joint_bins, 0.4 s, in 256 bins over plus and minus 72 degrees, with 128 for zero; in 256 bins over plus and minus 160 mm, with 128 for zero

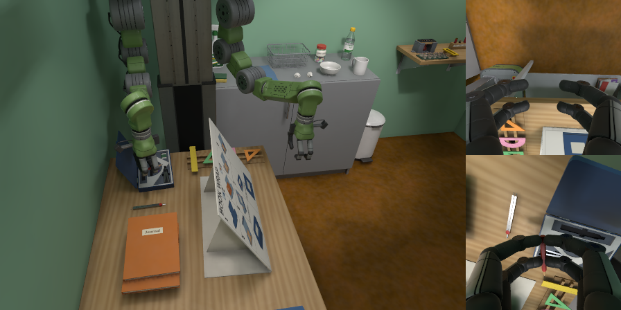R joints -5 -18 69 60 121 144 -74, 482 -170 952, 1 -2 -100, -93 -36 0, 2, tips 18 -9 130, 18 9 130, -18 9 130, -18 -9 130. L joints 27 -14 67 57 126 141 -82, 451 388 942, 0 -1 -100, 100 0 0, 42, tips 18 29 131, 18 -29 131, -18 -29 131, -18 29 130. Torso joints 776. Base. Camera 1358 -29 1703, -77 14 -63, 16 99 2

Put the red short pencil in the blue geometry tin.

127 107 138 132 140 114 89 1 128 128 128 128 128 128 128 128 128 128 128 128 128 129 124 131 128 129 128 86 128 128 128 128 128 128 128 128 128 128 128 128 131 128 128 128
